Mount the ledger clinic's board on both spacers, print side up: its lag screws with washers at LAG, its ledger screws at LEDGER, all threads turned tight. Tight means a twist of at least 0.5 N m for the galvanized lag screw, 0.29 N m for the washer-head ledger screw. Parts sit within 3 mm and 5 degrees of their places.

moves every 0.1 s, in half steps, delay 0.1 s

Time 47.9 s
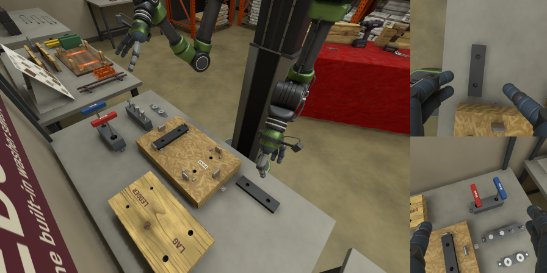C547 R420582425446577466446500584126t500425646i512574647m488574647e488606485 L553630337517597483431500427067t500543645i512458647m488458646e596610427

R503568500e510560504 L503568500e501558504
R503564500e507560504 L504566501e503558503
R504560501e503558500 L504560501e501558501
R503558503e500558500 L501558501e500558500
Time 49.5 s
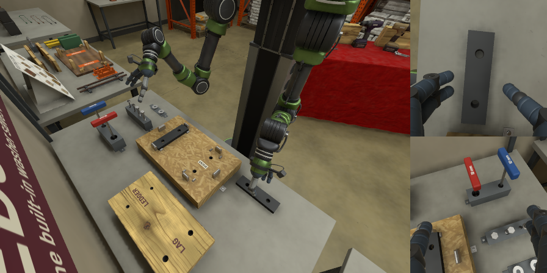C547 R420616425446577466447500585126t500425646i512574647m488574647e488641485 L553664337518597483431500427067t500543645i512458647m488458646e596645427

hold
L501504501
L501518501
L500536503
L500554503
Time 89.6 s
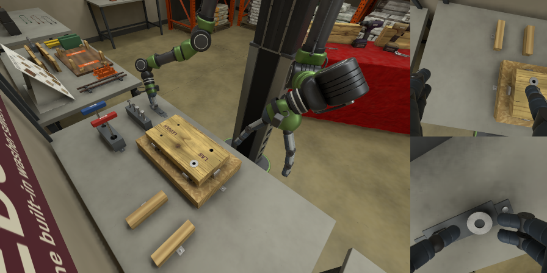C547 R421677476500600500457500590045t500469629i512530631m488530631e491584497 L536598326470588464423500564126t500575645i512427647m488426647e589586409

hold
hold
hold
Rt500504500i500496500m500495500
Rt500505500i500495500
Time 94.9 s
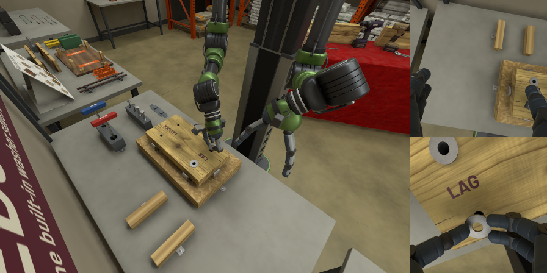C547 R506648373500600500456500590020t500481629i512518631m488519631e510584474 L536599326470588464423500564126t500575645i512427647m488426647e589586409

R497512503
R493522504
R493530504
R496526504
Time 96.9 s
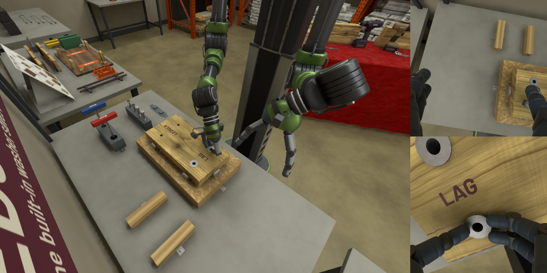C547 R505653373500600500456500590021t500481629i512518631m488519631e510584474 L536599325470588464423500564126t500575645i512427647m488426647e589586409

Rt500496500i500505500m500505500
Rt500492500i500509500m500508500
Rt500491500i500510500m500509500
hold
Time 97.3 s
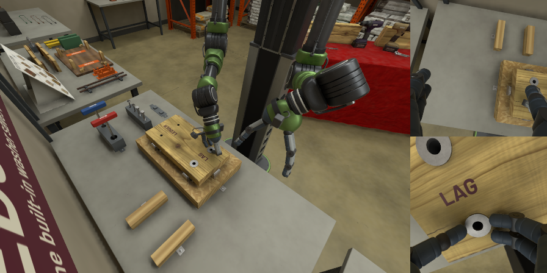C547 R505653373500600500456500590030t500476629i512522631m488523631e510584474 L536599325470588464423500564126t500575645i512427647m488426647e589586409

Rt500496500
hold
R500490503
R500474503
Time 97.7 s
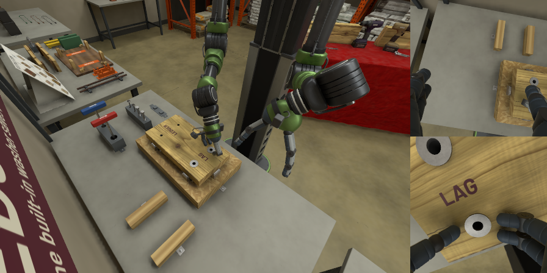C547 R505653373500600500456500590044t500469629i512530631m488530631e510584474 L536599325470588464423500564126t500575645i512427647m488426647e589586409

R493456510
R480442522
R471444531
R469452534
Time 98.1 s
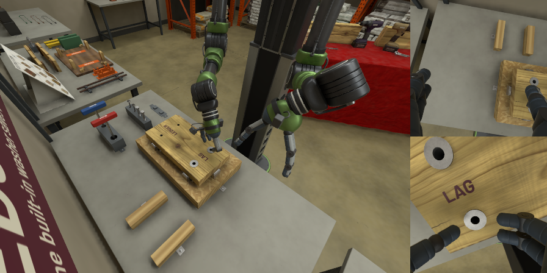C547 R503647375500600500456500590044t500469629i512530631m488530631e510584475 L536599325470588464423500564126t500575645i512427647m488426647e589586409

R474468528
R484482518
hold
hold
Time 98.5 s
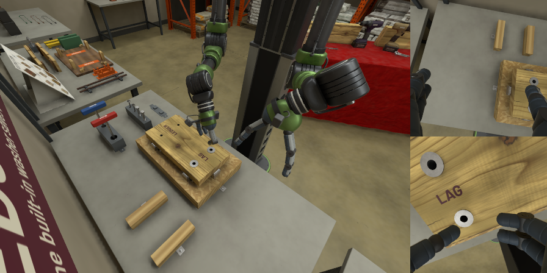C547 R500642378500600500456500590044t500469629i512530631m488530631e509585479 L536599326470588464423500564126t500575645i512427647m488426647e589586409

hold
R500498503i500501500m500501500
Rt500494506i500506505m500506505
Rt500480514i500519513m500519513
Rt500466516i500534516m500534516
Rt500466511i500536510m500536510
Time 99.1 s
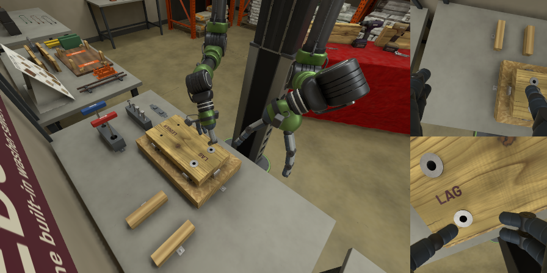C547 R500642379500600500456500590058t500462636i512537637m488537637e509585479 L536599325470588464423500564126t500575645i512427647m488426647e589586409

Rt500478504
Rt500487499i500512499m500512499
Ri500504500m500504500
hold
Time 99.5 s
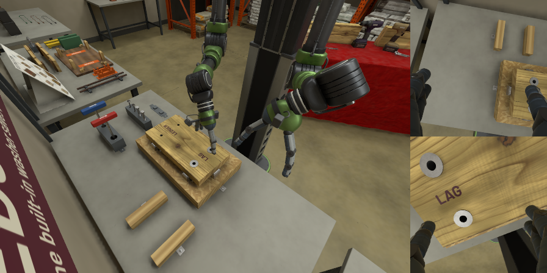C547 R500642379500600500456500590126t500428646i512573646m488573647e509585479 L536599325470588464423500564126t500575645i512427647m488426647e589586409

R499498504t500504500i500495500m500495500
R484496515499500501500t500512500i500487500m500487500
R466494531497500506500t500512500
R439490552496498510500t500511500i500489500m500489500
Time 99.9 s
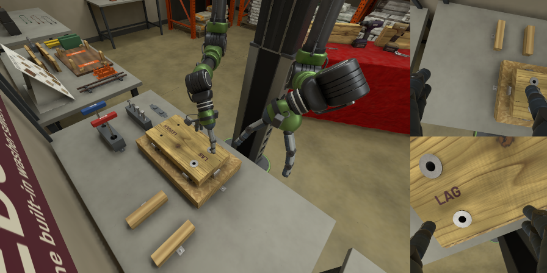C547 R498642379499600500456500590116t500433646i512565647m488565647e509585480 L536599325470588464423500564126t500575645i512427647m488426647e589586409

R416486568493498515500t500511500i500489500m500489500
R397482581491498517500t500511500i500488500m500488500
R389482589490498518500t500511500i500489500m500489500
R384484594491498517500t500511500i500489500m500489500
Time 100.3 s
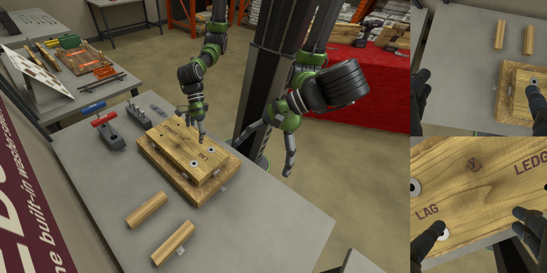C547 R486640389492600496456500590089t500446646i512552647m488552647e510586488 L536599325470588464423500564126t500575645i512427647m488426647e589586409

R384484594493498515500t500511500i500488500m500488500
R382486591496498513500t500511500i500488500m500489500
R380490589496500510500t500511500i500488500m500488500
R377494586499502504500t500512500i500488500m500488500
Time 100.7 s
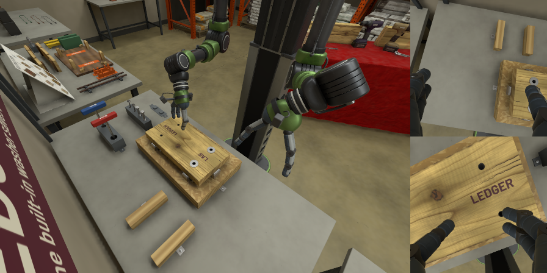C547 R468637403485599492455501589063t500459646i512539647m488539647e512587496 L536598326470588464423500564126t500575645i512427647m488426647e589586409

R376498585501504499500t500512500i500488500m500488500
R373500582504506493500i500493500m500492500
R372504581507508490500t500512497i500490498m500490498
R370506579509508486500t500504500i500497500m500496500
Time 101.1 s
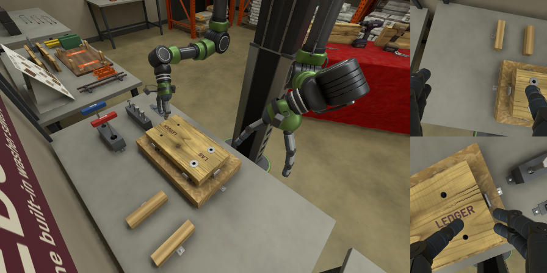C547 R448637415486599492456501590039t500472646i512527647m488527647e511587496 L536598326470588464423500564126t500575645i512427647m488426647e589586409

R370508579509508483500t500512497i500491498m500491498
R372508578510508482500t500524490i500480494m500481494
R376510574509508483500t500505499i500496499m500496499
R402522560507508487500t500491503i500505502m500505502
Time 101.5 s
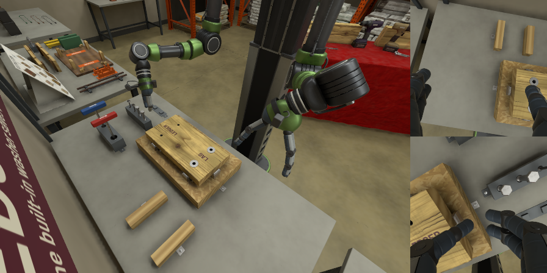C547 R429639427495600497460501592007t500490640i512513643m488514643e501586490 L536599326470588464423500564126t500575645i512427647m488426647e589586409

R430534543504506490500
R463532525m500507502
hold
hold
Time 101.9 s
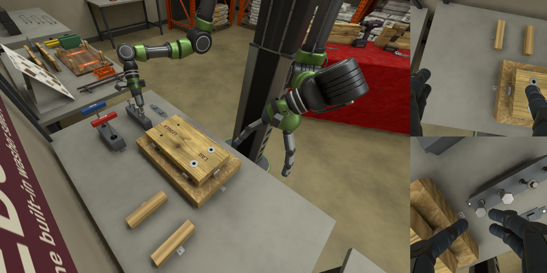C547 R418643433500600499463501593029t500476645i512522647m488522646e490583487 L536598326470588464423500564126t500575645i512427647m488426647e589586409

hold
hold
hold
hold
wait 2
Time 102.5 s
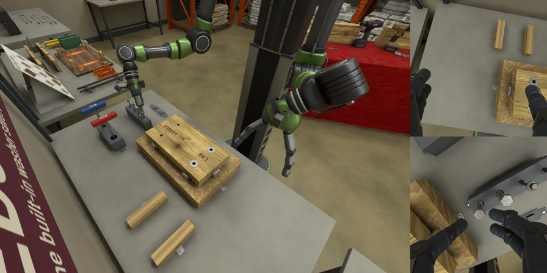C547 R417644434500600500463500593030t500476645i512522647m488523647e489583487 L536599326470588464423500564126t500575645i512427647m488426647e589586409

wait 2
R503518500t500503499i500498499m500498499
R503536500t500510497i500493498m500493498
R503546500t500504499i500497499m500497499
R503542500t500510497i500492498m500492498
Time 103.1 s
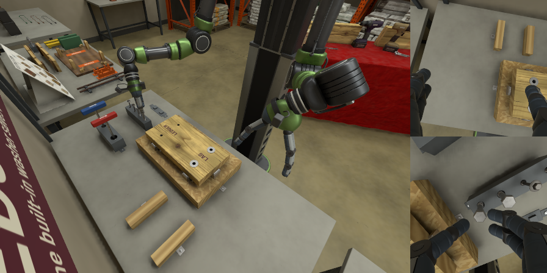C547 R417647433500600500463500593021t500481644i512519645m488519645e489583487 L536598326470588464423500564126t500575645i512427647m488426647e589586409

R501530501501500501500t500496502i500503501m500502501
hold
hold
R503500503500500500500
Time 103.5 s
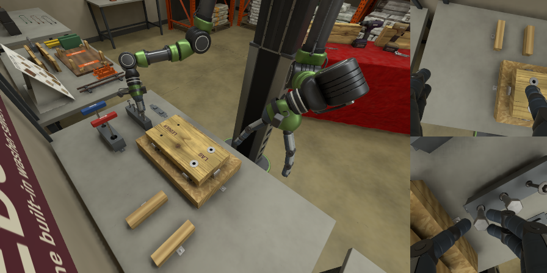C547 R417652433500600500463500593023t500480645i512520646m488519646e488583486 L536598326470588464423500564126t500575645i512427647m488426647e589586409

hold
hold
hold
hold
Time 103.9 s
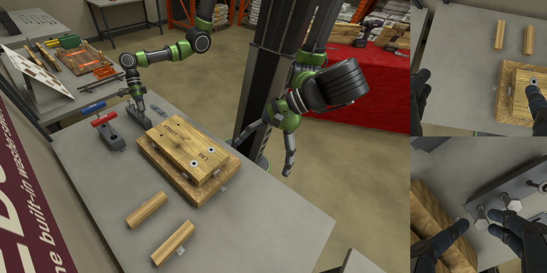C547 R418652434500600500463500593025t500478646i512521646m488520646e488583486 L536598326470588464423500564126t500575645i512427647m488426647e589586409

hold
hold
R500484500
R501474501
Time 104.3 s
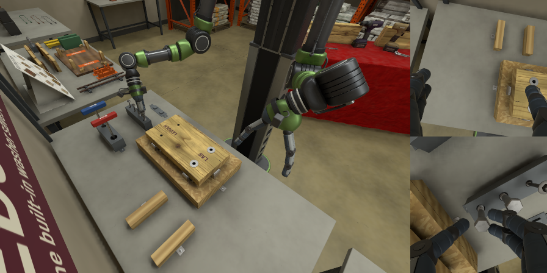C547 R418652434500600500463500593025t500478646i512521646m488520646e489583487 L536598326470588464423500564126t500575645i512427647m488426647e589586409

R501478504
R504494507
R506510509
R504518507
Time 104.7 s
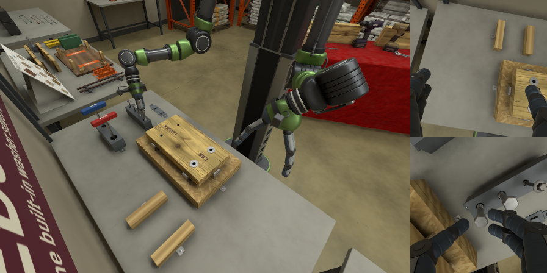C547 R418649434500600500463500593025t500478646i512521646m488520646e489583487 L536598326470588464423500564126t500575645i512427647m488426647e589586409

R501516504
hold
hold
R501500501
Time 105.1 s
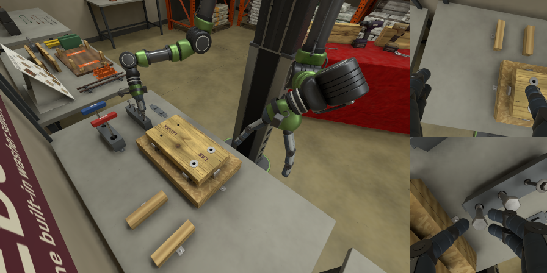C547 R418652435500600500463500593025t500478646i512521646m488520646e489583487 L536598326470588464423500564126t500575645i512427647m488426647e589586409

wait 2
Rt500505500i500496500m500496500
hold
Rt500505500i500496500
Rt500505500i500496500m500496500
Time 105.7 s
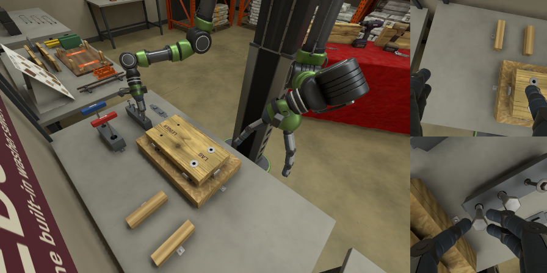C547 R418652435500600500463500593018t500482646i512518646m488517646e489583487 L536598326470588464423500564126t500575645i512427647m488426647e589586409

Rt500505500i500496500m500496500
Rt500505500i500496500
Rt500503499i500499500m500499500
Rt500509496i500494498m500495498
Rt500514493i500489496m500490496
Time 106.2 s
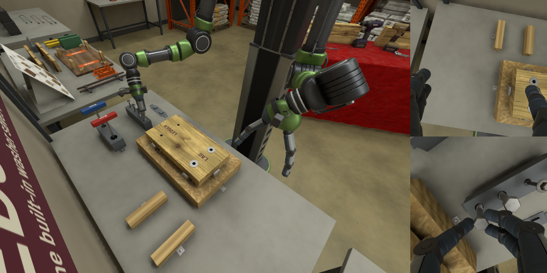C547 R418652435500600500463500593013t500485646i512516647m488515647e489583487 L536598326470588464423500564126t500575645i512427647m488426647e589586409

Rt500515492i500487494m500488495
R501490501t500515493i500486494m500487495
R501474501
R501448501t500514494i500486495m500489496
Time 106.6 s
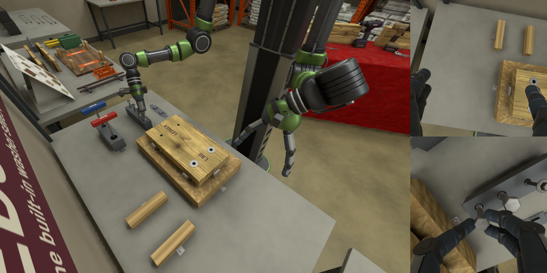C547 R418652435500600500463500593010t500488644i512516646m488514646e489583487 L536599326470588464423500564126t500575645i512427647m488426647e589586409

R501422501t500512496i500488496m500491497
R506398497t500509497i500490497m500493498
R511384489t500511496i500488496m500492497
R529384472t500513494i500487495m500490496
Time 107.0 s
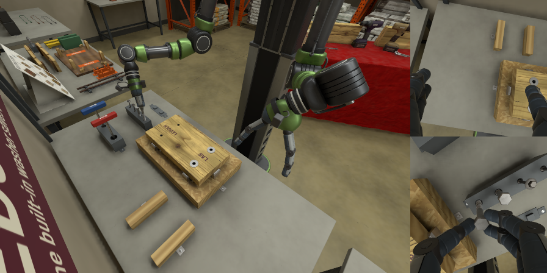C547 R418642435500600500463500593011t500487645i512516646m488514646e490584487 L536598326470588464423500564126t500575645i512427647m488426647e589586409

R550392448500502497500t500515493i500486494m500489495
R570410426500504497500m500489496
R586430410t500514494
R593450401500506500500
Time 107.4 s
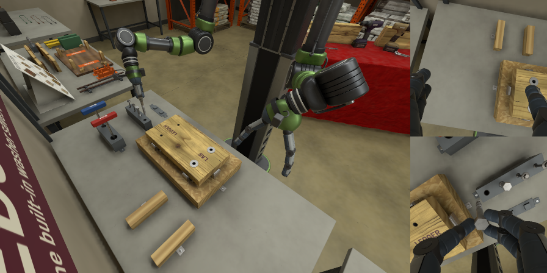C547 R423626428500600500464500593010t500488645i512516646m488514646e492584486 L536598326470588464423500564126t500575645i512427647m488426647e589586409

R599468395500506500500
R599482392500506500500
R599488389499506499500
R599492389497506500500
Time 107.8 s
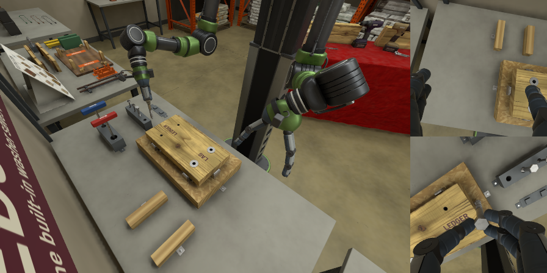C547 R438620412500600501467499594010t500488645i512516646m488514646e496584483 L536599326470588464423500564126t500575645i512427647m488426647e589586409

R600492388497506500500
R602492389
R602492389499506499500
R600492391
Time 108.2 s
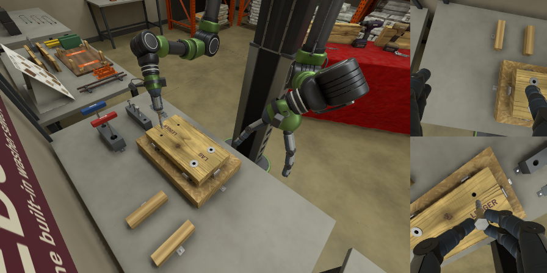C547 R453619395500600501470500595010t500488645i512516646m488514646e498584478 L536599326470588464423500564126t500575645i512427647m488426647e589586409

R599492389499506499500
R599492389499506501500
R599492389499506501500
R599492392
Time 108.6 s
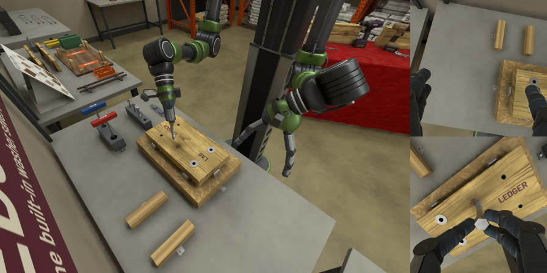C547 R468618378501600501472499596010t500488645i512516646m488514646e499582470 L536599325470588464423500564126t500575645i512427647m488426647e589586409

R594492396499504499500
R584492409499504499500
R567494429
R546494452497504500500
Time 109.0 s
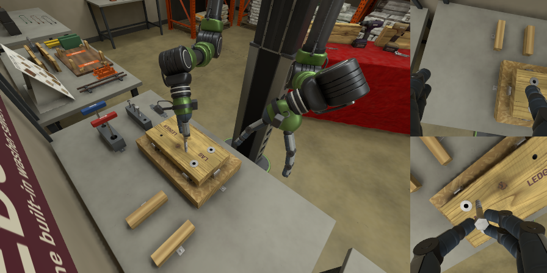C547 R482617361500600501475499597010t500488645i512516646m488514646e502578459 L536599325470588464423500564126t500575645i512427647m488426647e589586410

R526496475
hold
hold
hold
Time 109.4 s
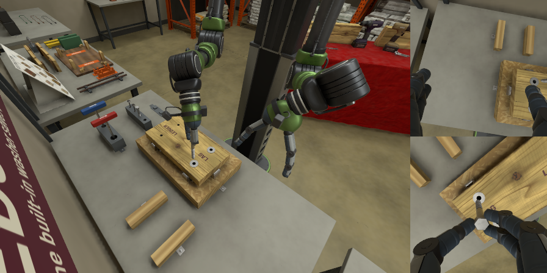C547 R488617355500600500476500597010t500488645i512516646m488514646e503576455 L536599325470588464423500564126t500575645i512427647m488426647e589586410

hold
hold
hold
R499496504
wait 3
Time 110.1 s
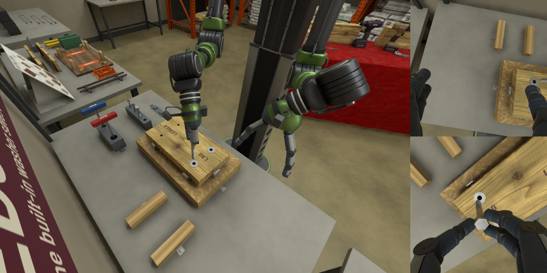C547 R488617355500600500476500597010t500488645i512516646m488514646e503576455 L536599325470588464423500564126t500575645i512427647m488426647e589586410

hold
R501520507500494500500
R503540511500488500500
R504554513500488500500
R501556510t500513495i500485494
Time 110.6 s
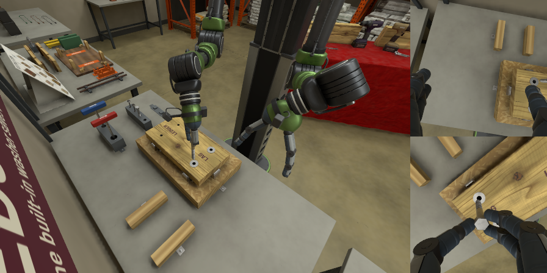C547 R488619355500600500474500597010t500488645i512516646m488514646e503576456 L536599325470588464423500564126t500575645i512427647m488426647e589586410

R503556506500496500500
R501560501
R500564497
R500568494
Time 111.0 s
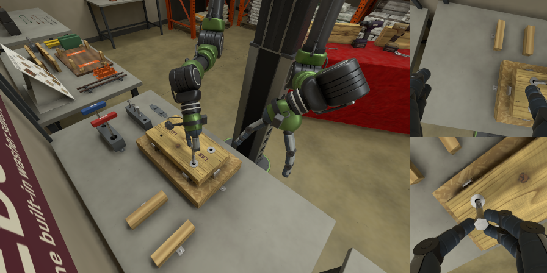C547 R488628356500600500471500596010t500487645i512516646m488513646e503577457 L536599325470588464423500564126t500575645i512427647m488426647e589586410

R500572494
R500572497
R500562500
R499546501
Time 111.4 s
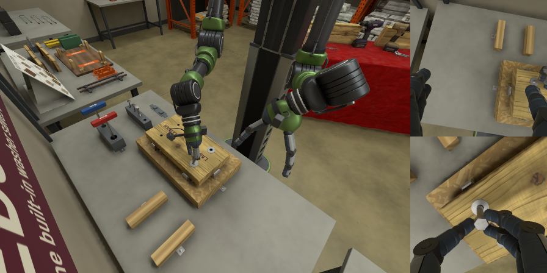C547 R488639354501600500471500596010t500487645i512515646m488513646e503576455 L536599325470588464423500564126t500575645i512427647m488426647e589586410

R500526503
R500512503
hold
hold
